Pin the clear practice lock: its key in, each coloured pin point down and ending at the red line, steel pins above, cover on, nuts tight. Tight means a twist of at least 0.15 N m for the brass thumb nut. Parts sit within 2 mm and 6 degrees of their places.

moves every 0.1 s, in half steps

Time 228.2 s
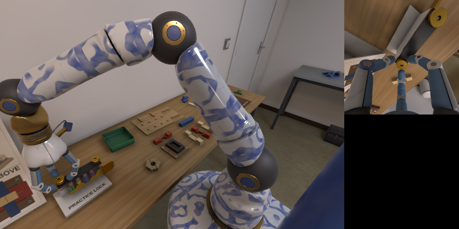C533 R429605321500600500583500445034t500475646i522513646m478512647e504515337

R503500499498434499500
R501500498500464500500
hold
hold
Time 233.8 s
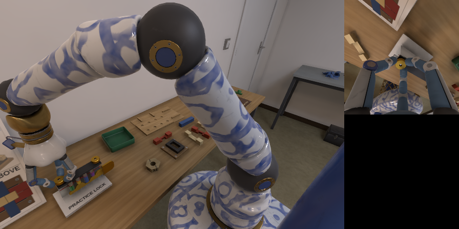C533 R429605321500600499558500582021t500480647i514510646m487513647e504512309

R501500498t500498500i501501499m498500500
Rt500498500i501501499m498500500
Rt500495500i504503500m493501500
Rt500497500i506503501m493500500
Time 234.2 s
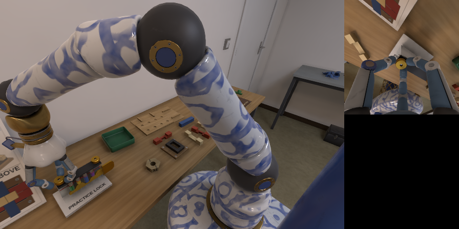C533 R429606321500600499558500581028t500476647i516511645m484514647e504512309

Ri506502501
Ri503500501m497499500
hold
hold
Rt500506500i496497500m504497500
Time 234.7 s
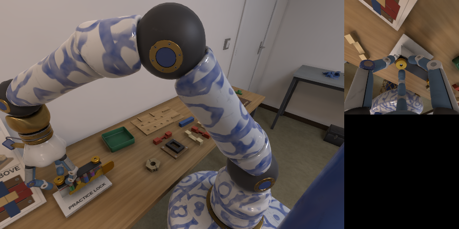C533 R430606321500600499558500581035t500475647i521513646m478513647e504512309

hold
R500500500500502500500t500506500i496497500m505497500
Rt500506500i496497500m505497500
R499498502502502501500t500500499i496498500m505497500
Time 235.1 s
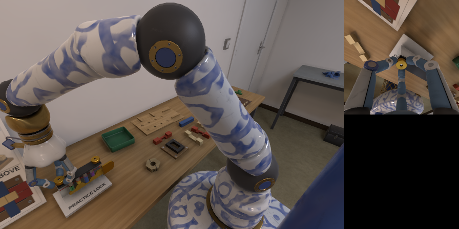C533 R429606321500600499559501581023t500481647i517510647m483510647e503512309

Ri496498500m501499499
R502500501500504500500t500510496i492495496m510494495
R500500500500506500500t500517493i486492491m517491490
R500500500500516500500t500517493i484491490m518490490
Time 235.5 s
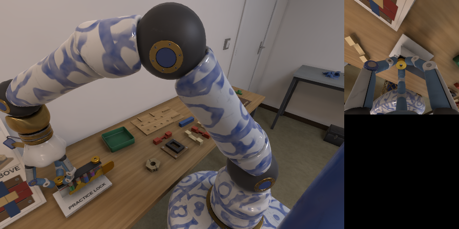C533 R429606321500600500561500579020t500482647i515508646m484509647e504512309

R502498501500528500500
R501498503500536500500t500516493i483491490m518487489
R501498503501540498500t500518491i480491488m519485487
R502498501501540498500t500520490i477491486m520483486
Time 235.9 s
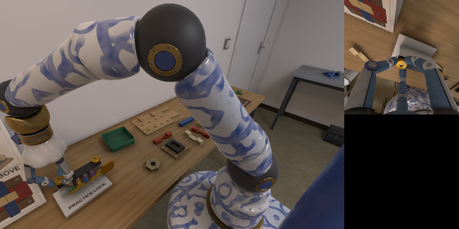C533 R429606321500600500579500562020t500482647i516506646m486512646e503513307

R502498501500540500500t500521489i475492485m520481484
R502498501500534500500i476494486m520479484
R502498501502526501500i475496487m518478485
R503498499502514501500i475497487m518476484
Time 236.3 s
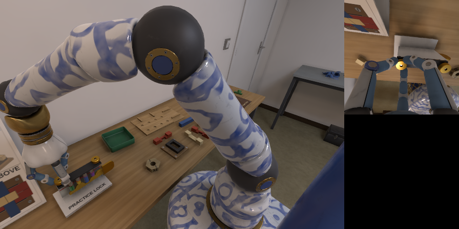C533 R429606321500600500592500540019t500482647i516503645m488514646e503513306

Ri475498487m517475484
hold
Ri474499487m516474485
Rt500516492i481495490m515481488
Rt500506498i493498497m505493497
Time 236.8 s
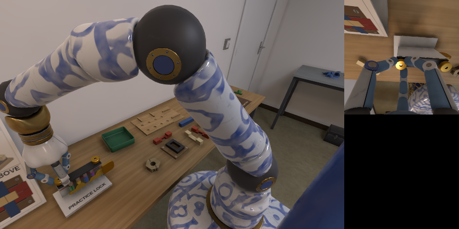C533 R430606321500600500592500539019t500482647i514507645m488513646e503513306

Rt500500499i502497500m500501500
Rt500499500i502498500m499501500
Ri502499500m498501500
Rt500499500i502500500m497501500
Rt500495499i504503499m494501500
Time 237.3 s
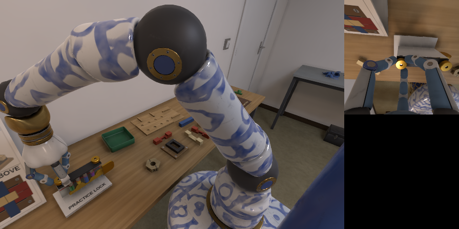C533 R430606321500600500592500538026t500479647i519506646m486515646e503513305

Rt500488499i509508500m488502500
Rt500485500i513511501m485504501
Rt500488500i511510501m486504500
Rt500494500m491502500
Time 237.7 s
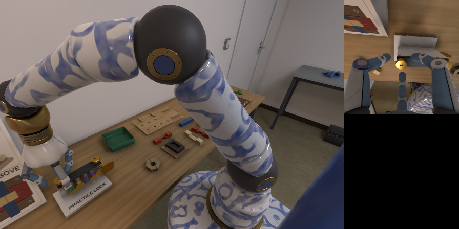C533 R430606321500600500592500538056t500463647i531517647m470519647e503513305

hold
R500496500500498500500
R500488500500486500500
R500476500500472500500
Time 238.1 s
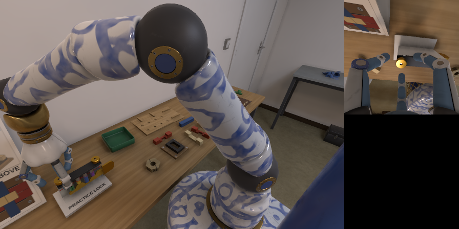C533 R430604321500600500589500545060t500462647i533519647m468519646e504512306

R500464500498466499500
R503454499498464499500
R513436500500452500500
R525422498500436500500
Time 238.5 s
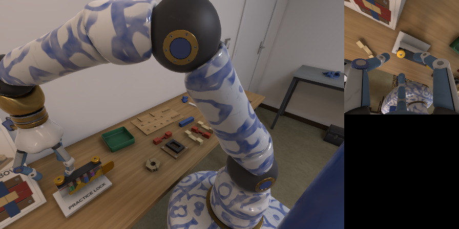C533 R432591321500600500569500573060t500462647i533519647m467519646e508509308

R534420498498428499500
R536426499498430499500
R531442499500442500500
R523460498501458498500
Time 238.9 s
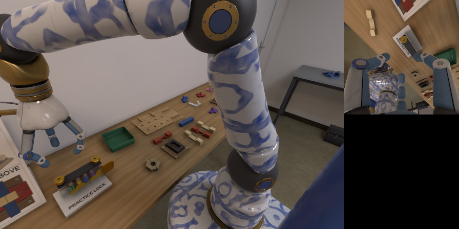C533 R439577321499600500527500596060t500462647i533519647m467519646e518503312

R511480501499478497500
R502494501
hold
hold
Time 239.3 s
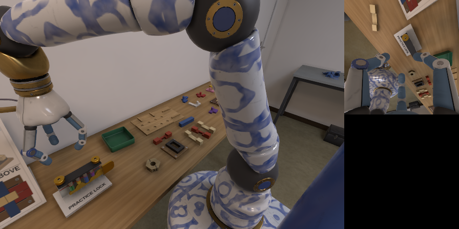C533 R440575321500600500521500598060t500462647i533519647m467519646e519502312

hold
hold
hold
hold
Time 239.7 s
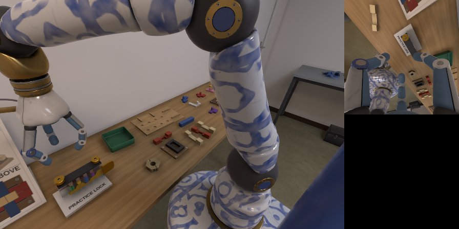C533 R440575321500600500522500598060t500462647i533519647m467519646e519503312

hold
hold
hold
hold
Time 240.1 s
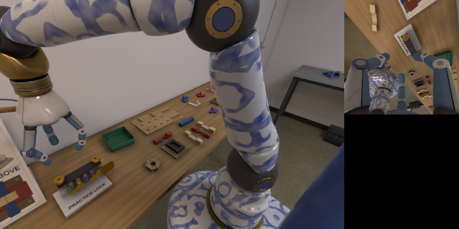C533 R440575321500600500522500598060t500462647i533519647m467519646e519503312

done
